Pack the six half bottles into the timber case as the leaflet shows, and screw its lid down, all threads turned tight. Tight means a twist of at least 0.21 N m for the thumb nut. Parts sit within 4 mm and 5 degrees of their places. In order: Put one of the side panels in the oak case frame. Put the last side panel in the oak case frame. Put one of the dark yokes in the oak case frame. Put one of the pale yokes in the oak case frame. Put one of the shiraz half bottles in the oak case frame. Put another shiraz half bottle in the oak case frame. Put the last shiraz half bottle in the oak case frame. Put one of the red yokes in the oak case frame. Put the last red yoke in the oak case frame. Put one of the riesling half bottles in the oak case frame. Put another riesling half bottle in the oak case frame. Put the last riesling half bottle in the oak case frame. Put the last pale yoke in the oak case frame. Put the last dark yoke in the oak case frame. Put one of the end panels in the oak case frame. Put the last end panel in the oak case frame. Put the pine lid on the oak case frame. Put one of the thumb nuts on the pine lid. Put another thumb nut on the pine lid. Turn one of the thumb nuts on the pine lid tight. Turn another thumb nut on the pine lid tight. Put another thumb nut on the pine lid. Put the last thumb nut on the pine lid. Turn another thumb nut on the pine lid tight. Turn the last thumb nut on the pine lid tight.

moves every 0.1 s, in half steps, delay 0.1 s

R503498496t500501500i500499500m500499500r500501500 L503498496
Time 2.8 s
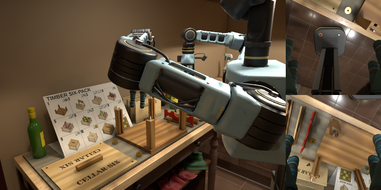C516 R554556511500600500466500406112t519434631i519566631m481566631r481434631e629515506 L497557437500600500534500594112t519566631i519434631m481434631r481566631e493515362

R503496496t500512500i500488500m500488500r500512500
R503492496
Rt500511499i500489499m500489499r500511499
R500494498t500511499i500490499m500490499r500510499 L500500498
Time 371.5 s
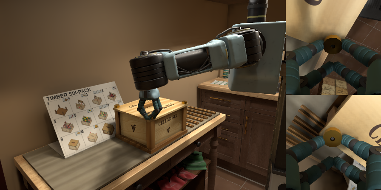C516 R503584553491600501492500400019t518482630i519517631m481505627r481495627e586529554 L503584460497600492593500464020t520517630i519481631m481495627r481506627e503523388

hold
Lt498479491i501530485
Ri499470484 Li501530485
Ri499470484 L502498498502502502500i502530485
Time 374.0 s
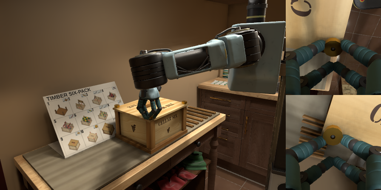C516 R503584555491600503459500409017t517483630i519517631m481505627r481495627e585529554 L502584461496600493581500442018t519516630i519482630m481495627r481506627e503522388

Ri496470483 Li503529485
Ri500470484r500516490 L503498496m500517489r500483490
Rm500485490
Rt501518493i500472485m500486491r500514491 Lt499481491i500528486m500516490r500485490
R509498497t501509497i500486494m500494496r500506496 L501498494t500490497i500514495m500506496r500494496
R513498496500500498500t500499500i500501500m500503500r500497500 L497498491500496502500t500501500i500499500m500497500r500503500
R513498494t500498500i500502500m500505501r500495501 Lt500502500i500498500m500494500r500505500
Rt500496500i500503500m500507501r500493501 Lt500504500i500496500m500493501r500507501
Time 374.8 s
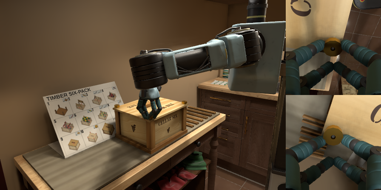C516 R503584555491600503460500409021t517482630i519519631m481507627r481493627e585529554 L502584461496600493582500442022t519518631i519480631m481493627r481508627e503522388

R507498495500498498500t501492500i500506500m500514502r500486502 L499498494500494502500t500507500i500492500m500486502r500513502
R503498496500492498500t501492500i500507500m500514503r500486503 L501500496500492500500t500508500i500492500m500486503r500514503
R501498494500470498500t501496501i500504500m500512503r500488503 L505500497500470500500t500504500i500495500m500488503r500512503
R499498490500436498500t501500500 L511500496500438500500i500501500m500492502
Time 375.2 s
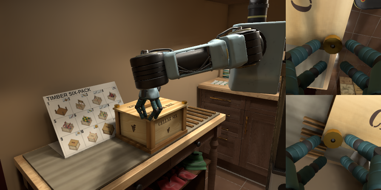C516 R504584554492600503462500408036t518473631i519525631m481520629r481480629e586529554 L502584460495600493584500445037t519526631i519473631m481480629r481521629e503522388

R500498484500404500500m500504501r500496501 L515498494500410500500
R503498482500386500500t500501500 L519498495500394500500r500502501
R505498481500378500500 L519498497500386500500
R507498481500378500500 L520498499500384500500
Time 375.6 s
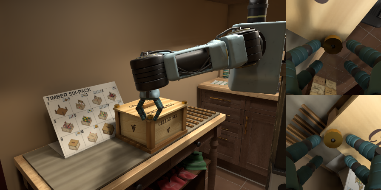C516 R504584552493600499516500401035t519474631i519526631m481525631r481475631e585528554 L504584459499600492600500495035t519526631i519474631m481474631r481526631e503524388

R508498485498398500500 L516498500500404500500
R505498491500434500500 Lr500499500
L506500499500470502500
L504500499
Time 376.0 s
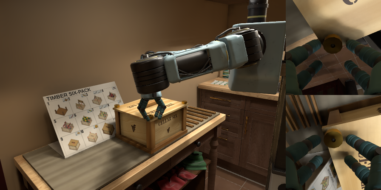C516 R505584550494600496556500417035t518474631i519526631m481526631r481474631e585528554 L506584460503600492594500534035t519526631i519474631m481474631r481526631e503525388

hold
hold
R504500499t500501500i500499500m500499500r500501500 Li500501500r500499500
R504500499498502502500t500511500i500489500m500489500r500511500 L502498500500502498500t500489500i500511500m500511500r500489500
R504500499498504502500t500506499i500491498m500491498r500509498 L502500500500504498500
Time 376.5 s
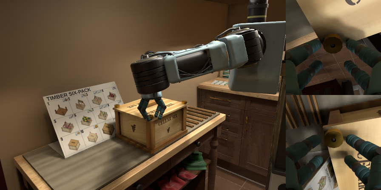C516 R505584550494600496558500419035t518475631i519526631m481526631r481475631e585527554 L506584460502600492593501537035t519526631i519475631m481474631r481525631e503525388

Rt500503500i500496500m500497500r500503500 Lt500498499i500503499m500503499r500496499
R504500499500504502500i500501500m500496501r500504501 L502500500502504498500t500494497i500514495m500511496r500488495
R502500498500504502500t500501500m500498501r500502501 L502500500502504500500t500485493i500527487m500522489r500477488
R502500498500508502500m500496501r500504501 L500498500500508500500t500480491i500534482m500528485r500471484
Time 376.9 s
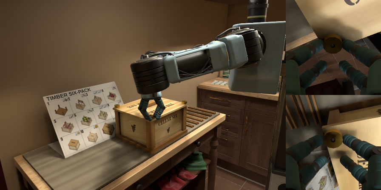C516 R505584550493600495557500418026t518479631i519521631m481518631r481482631e586528555 L506584460503600492594500535023t519519630i519480631m481483630r481515630e503525387

R502500502500528500500t500509497i500487496m500490496r500510496 L498498500500528500500i500532483m500520489r500480489
R501498506500550500500t500517494i500475490m500479490r500521490 L496498499500550500500t499479491i500534482m500518490r500482490
R501498508500568500500t500524489i500467482m500472482r500528482 L492498499500570500500
R501498510498576500500m500479486r500521486 L492498499500576500500
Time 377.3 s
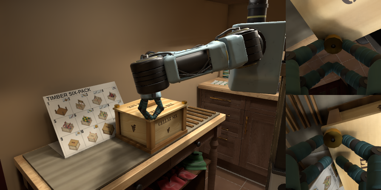C516 R504584550492600496547500412021t518480631i519518631m481507628r481493628e586528555 L505584459503600492597500525021t520518630i519481630m481494626r481504626e503525387

R501498510498570500500t500524489i500467482m500479487r500521487 L492498501500572500500r500482489
R501498508500558500500 L494498497500560500500
R502496502500538500500t501522491 L497498493500540500500
R502498500502522500500
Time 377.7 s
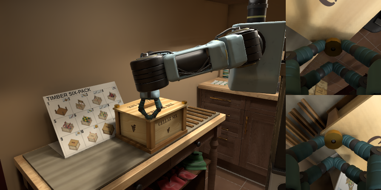C516 R504584552491600498509499400019t517483630i519518631m481505626r481495626e586529555 L504584461499600492599500485019t519517630i519482630m481494626r481504626e503524388

L499498492500510500500
R502498498
hold
hold
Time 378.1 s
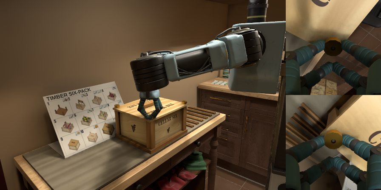C516 R504584552491600499503500400019t517482630i519518631m481505627r481495627e586529555 L503584460498600492598500478019t519518630i519482631m481494626r481504626e503524388

L501500496
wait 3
L500500498
Ri499466481
Rm500480487r500520487
Rm500481487r500519487 Lm500517490r500483489
Lt499480492i500532483m500516490r500485490
L501498494t500490497i500516494m500507496r500494496
L501498492500498500500t500501500i500499500m500497500r500503500
Lt500502500i500498500m500495500r500505500
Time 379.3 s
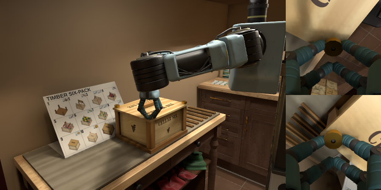C516 R504584552491600500503500400020t517482630i519518631m481505626r481495626e586529555 L503584460499600492598500478020t519518630i519482631m481493626r481505626e503524388

L503498492500496500500t500504500i500496500m500493501r500507501
Rm500480488r500520488 L503498494500496500500t500506500i500494500m500488502r500514503
Ri498466480 L503498496500494500500t500506501i500494500m500487504r500515504
Ri498466480 L506498499500476500500t499502501i500497500m500489503r500513503
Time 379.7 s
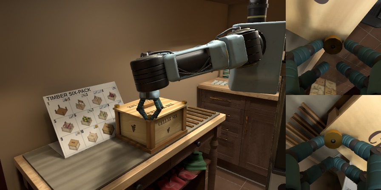C516 R504584552491600500503500400020t518482630i519518631m481505627r481495627e586529555 L503584460499600492598500480031t519524630i519476631m481484628r481515628e503524387

Ri498466481 L510498498500446500500m500493502r500508502
Ri498466481 L514498500500420502500m500496501
Ri498466481 L516498500500404500500t500501500
Ri498466481 L514500500500416500500t500501500
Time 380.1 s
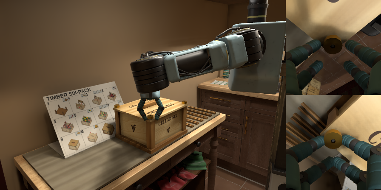C516 R504584552491600500503500400020t518482630i519518631m481505627r481495627e586529555 L505584460501600492599500514034t518525631i519474631m481475630r481525630e503525388

Ri498466481 L510500499m500499501r500501501
Ri498466481 Lr500500501
Ri498466481 L504498499500490500500
Ri498466481
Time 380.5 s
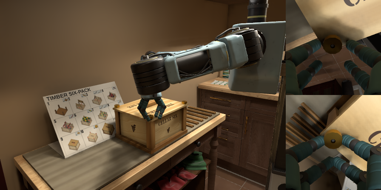C516 R504584552491600500503500400020t518482630i519518631m481505627r481495627e586529555 L506584460503600492593500537035t518526631i519474631m481474631r481526631e504526387

Ri497466481
Ri497466481 L502500498
Ri497466480
Ri497466480
Rt501516494i498475488m500485492r500515492 Lt500493500i500507500m500507500r500492500
Rt500505499i499492498m500496498r500504498 L500500498500502502500t500497499i500504499m500505499r500495499
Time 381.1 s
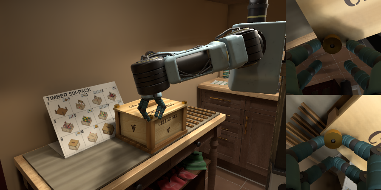C516 R504584552491600500503500400020t518482630i519518631m481505627r481495627e586529555 L506584460503600492593500538035t518526631i519475631m481474631r481525631e504526387

Rt500499500i500501500m500501500r500499500 L500500498500504502500t500490497i500516495m500516495r500484495
Rt500497500i500503500m500503500r500497500 L500500498t500495500i500500501m500505500r500495500
Rt500495500i500505500m500506501r500494501 L500500498500504500500t500497501i500498501r500497501
Rt501491500i500509500m500514502r500486502 L502498498500504500500t500503501m500500502r500500502
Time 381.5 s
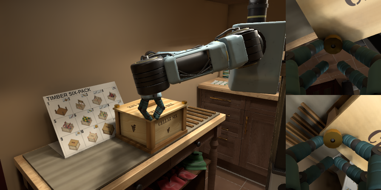C516 R504584552491600500503500400026t517479631i519521631m481508627r481492627e586528555 L506584460503600492593500536024t518519631i519479631m481485630r481514630e504526387

Rt501493500i500506500m500515503r500485503 L500500498500510500500t500495498i500511497m500508497r500492497
Rt501498500i500503500m500513503r500487503 L496500497500530500500t500486494i500524490m500521490r500480490
Rr500492502 L492500497500552500500t500477490i500535482m500531482r500470482
Rm500505501 L490498497500570500500t500478490m500523486r500477485
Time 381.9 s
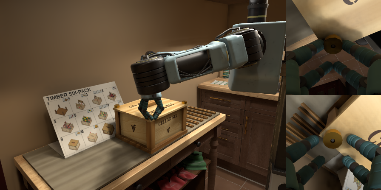C516 R504584552491600500502500400038t518472631i519527631m481523630r481477630e586529555 L505584460502600492596500528021t519518630i519481630m481494627r481505627e504526387

Rr500497500 L490498499500576500500t500478490r500479487
L492498501500570500500
Rr500499500 L494498501500558500500
hold
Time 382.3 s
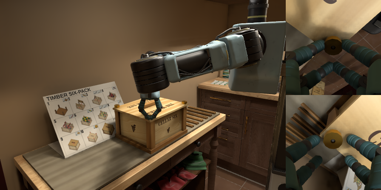C516 R504584553491600500502500400038t518473631i519527631m481526631r481474631e586529555 L504584460499600492599500488019t520517630i519482630m481495626r481505627e503525388

R503498494500500500500 L499498492500520500500
Ri500499500
hold
hold
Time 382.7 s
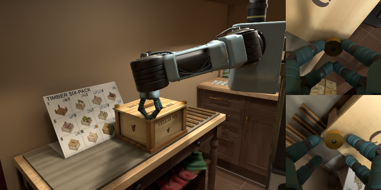C516 R504584553491600499502499400037t518473631i519527631m481526631r481474631e586529555 L503584460498600492598500479019t520517630i519482630m481495626r481505627e503524388

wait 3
R501496494 Li501532483
R501496492 Li501532483
Li502532483
Li502532483
Li502532483
R501498494 Li502532483
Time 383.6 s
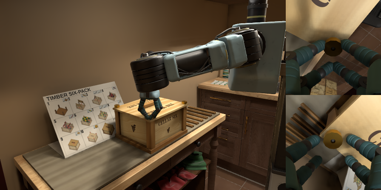C516 R504584552491600499502500400037t518473631i519526631m481526631r481474631e586529555 L503584461498600492598500479019t519517630i519482630m481495626r481505627e503524388

Lt498479491i502532483
Li502532483
L501500494i502532483
Li503532483
Li503532483
L501498494i503532483
Lt499487495i502521491m500513493r500487493
L499498490500498500500t500498499i500504499m500502499r500498499
Lt500502500i500498500m500498500r500502500
L499498490500496500500t500503500i500496500m500496500r500504500
Lt500506500i500494500m500489501r500511501
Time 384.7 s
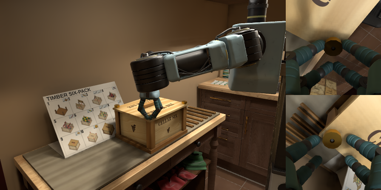C516 R504584552491600499502500400037t518473631i519526631m481526631r481474631e586529555 L503584460498600492598500480023t520519630i519481631m481493627r481506627e503524388

L503500496500494500500t499507501i500493500m500486503r500515503
L504500499500482500500t499504501i500497500m500487503r500514503
L510500499500456500500i500499500
L514498500500428502500m500495501r500506501
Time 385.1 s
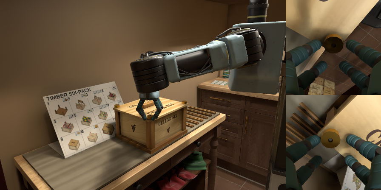C516 R504584551491600500502500400037t518473631i519526631m481526631r481474631e586529554 L503584459499600492599500483036t519526631i519474631m481480629r481519630e503524387

L516498500500410502500m500497501
L516498500500412500500r500502501
L512498500500438500500m500498501
hold
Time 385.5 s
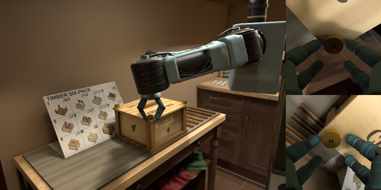C516 R504584552491600499502500400037t518473631i519526631m481526631r481474631e586529554 L505584459501600492597501523035t518526631i519474631m481476631r481525631e504526388

L504500501500486500500
hold
hold
hold
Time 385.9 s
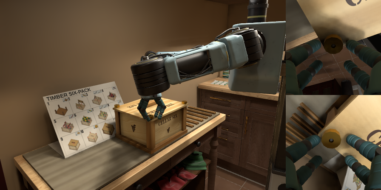C516 R504584552491600499502500400037t518473631i519526631m481526631r481474631e586529554 L506584460503600492593500538035t518526631i519474631m481475631r481525631e504526388

L502498498500502500500t500490500i500509500m500510500r500490500
L502498498500504500500t500497499i500504499m500505499r500495499
Lt500489497i500516496m500517495r500483495
L502498498500504500500t500495500i500504500m500505500r500495500
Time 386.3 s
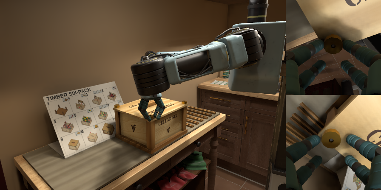C516 R504584552491600499502500400037t518473631i519526631m481526631r481474631e586529554 L506584460503600492593500536023t518520630i519480630m481482630r481517630e504526388

L502500498500504500500t500502501i500498501
L502498498500508500500t500497499i500507498m500502499r500498499
L498500498500528500500t500488495i500521491m500516492r500484492
L494500497500550500500t500480491i500532484m500527484r500473484
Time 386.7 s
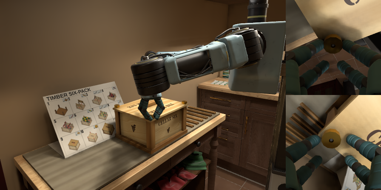C516 R504584552491600499502500400037t518473631i519526631m481526631r481474631e586529555 L506584460503600492594500534022t519519630i519480631m481487629r481513629e504526388

L492498497500568500500t500479491i500533483m500524486r500476486
L492498499500574500500t500478490i500533482m500521488r500480488
L492498499500570500500m500520488r500480488
L494498501500560500500
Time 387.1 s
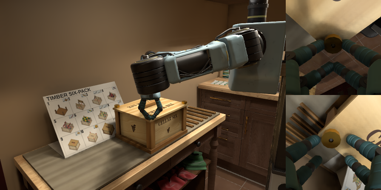C516 R504584552491600500502500400037t518473631i519526631m481526631r481474631e586529554 L504584459500600491600500502020t520518630i519481630m481495626r481505626e503525388

L496498499500540500500t498479491
L499498496500522500500
hold
hold
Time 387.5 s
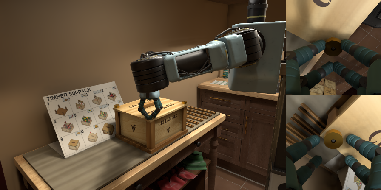C516 R504584552491600499502499400037t518473631i519526631m481526631r481474631e586529555 L503584461498600491598500480018t519517630i519482630m481495626r481505626e503525388

hold
hold
L501498496
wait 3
L501498492t499487495i501521491m500513493r500487493
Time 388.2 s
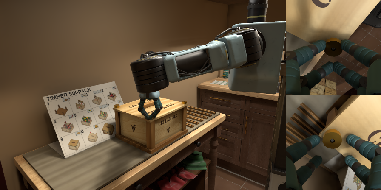C516 R504584552491600499502500400037t518473631i519526631m481526631r481474631e586529555 L503584461498600492598500480018t519517630i519483630m481495626r481505626e503525388

L502498488500498500500t500498499i500504499m500502499r500498499
Lt500502500i500498500m500498500r500502500
L501500490500496500500t500503500i500497500m500496500r500504500
L501500492500494500500t500506500i500494500m500489501r500511501
L503500494500488500500t499508501i500494500m500486503r500514503
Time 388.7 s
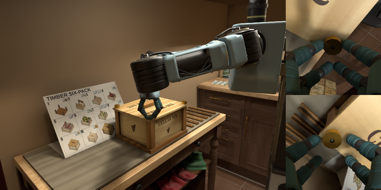C516 R504584552491600499502500400037t518473631i519526631m481526631r481474631e586529555 L503584460498600492598500480025t519520630i519479631m481492627r481508627e503525387

L507500497500464500500t499504501i500494500m500487503r500513503
L512500500500436500500i500499500m500491503r500509503
L516498500500414500500m500494502r500506502
L516498502500408500500
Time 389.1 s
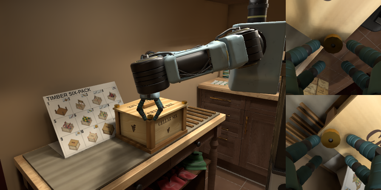C516 R504584552491600499502500400037t518473631i519526631m481526631r481474631e586529554 L504584459500600492600500501036t518526631i519473631m481478630r481522630e504526387

L514498500500430500500
L508500499500458500500
Lm500499500r500501500
hold
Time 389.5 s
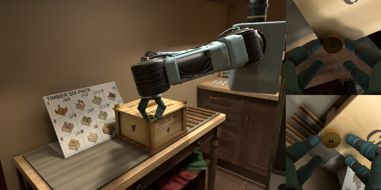C516 R504584552491600499502500400037t518473631i519526631m481526631r481474631e586529554 L506584459503600492594500535035t518526631i519474631m481475631r481525631e504527387

L502498500
hold
Lt500494500i500505500m500506500r500494500
Lt500497500i500503500m500503500r500497500
L502498500500504500500t500491498i500514497m500515496r500485496
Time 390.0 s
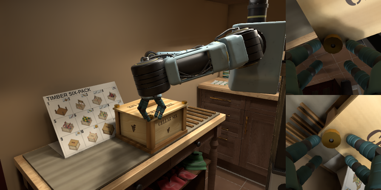C516 R504584552491600499502500400037t518473631i519526631m481526631r481474631e586529554 L506584460503600492593500537033t518524631i519475631m481476631r481524631e504527387

Lt500495500i500504500m500505500r500495500
L502498500500504500500i500499501m500504501r500496501
L502498500500504500500t500501500i500500501m500500501r500500501
L502500500500508502500t500492497i500515495m500512496r500488496
